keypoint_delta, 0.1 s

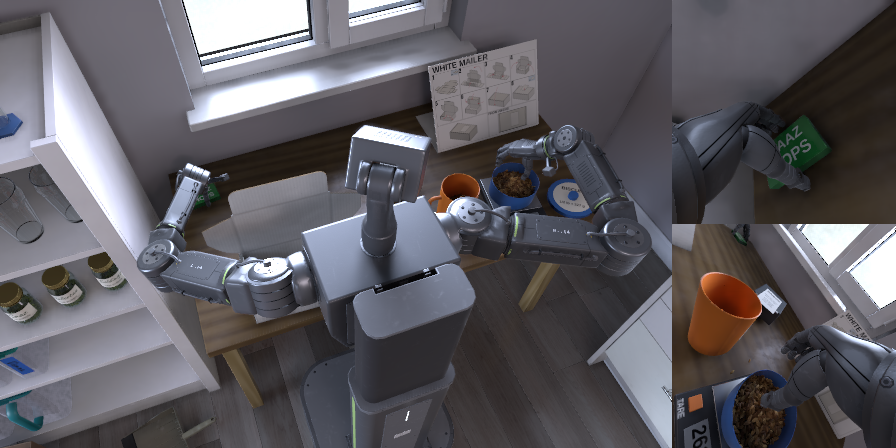R 434 1094 932, -7 100 6, -78 -9 62, 61, tips 12 2 105, 18 75 105, 3 76 105, -11 76 102, -23 75 92. L -442 1239 989, 0 100 0, 46 0 -89, 75, tips 12 4 105, 18 -83 106, 3 -83 105, -10 -83 102, -23 -83 88. Base. Camera 1261, -3 82 57, 100 3 0

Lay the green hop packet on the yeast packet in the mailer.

R500500500497499503504500497t500499500i500500500m500500500r500500500l499503499 L501509500497499503501499495i500501500m500499500r500500500l500500500 B500500500
